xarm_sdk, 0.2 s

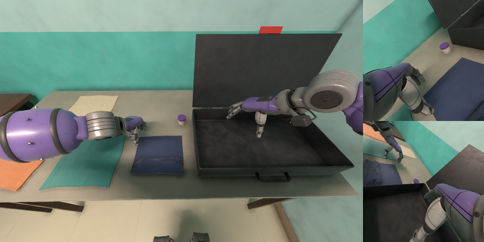R 443 -225 178, 0 0 -100, 77 64 0, 96, tips 15 -12 123, 21 106 124, 4 106 125, -13 106 122. L 471 186 68, 1 0 -100, -98 17 -1, 65, tips 15 -7 125, 21 -86 126, 4 -86 125, -12 -87 122. Base. Head 0 49. Camera 161 0 520, 66 0 -75, 0 -100 0
right.set_servo_cartesian([442.6, -225.5, 177.6, -180.0, 0.0, 130.0])
right.set_gripper_position(850)
right.move_thumb(14.9, -12.3, 122.9)
right.move_index(21.0, 105.6, 124.2)
right.move_middle(3.9, 106.0, 125.2)
right.move_ring(-12.7, 106.4, 121.7)
left.set_servo_cartesian([470.8, 185.9, 68.4, -179.5, 0.2, -100.0])
left.set_gripper_position(571)
left.move_thumb(15.3, -6.8, 124.7)
left.move_index(21.3, -86.4, 125.7)
left.move_middle(3.8, -86.3, 125.3)
left.move_ring(-12.3, -86.8, 121.5)
base.move(0.0, 0.0, 0.0)
head.move(0.1, 48.8)

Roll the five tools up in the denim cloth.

right.set_servo_cartesian([442.6, -225.4, 177.6, -180.0, 0.0, 130.0])
right.move_thumb(14.9, -12.5, 123.3)
right.move_index(21.5, 105.5, 124.0)
right.move_middle(3.6, 105.3, 125.6)
right.move_ring(-12.8, 106.6, 121.7)
left.set_servo_cartesian([475.8, 179.9, 68.4, -179.5, 0.2, -99.9])
left.set_gripper_position(574)
left.move_thumb(15.4, -6.8, 124.7)
left.move_index(21.3, -86.6, 125.7)
left.move_middle(3.8, -86.1, 125.3)
left.move_ring(-12.2, -86.4, 121.5)
base.move(-4.2, 5.1, 0.0)
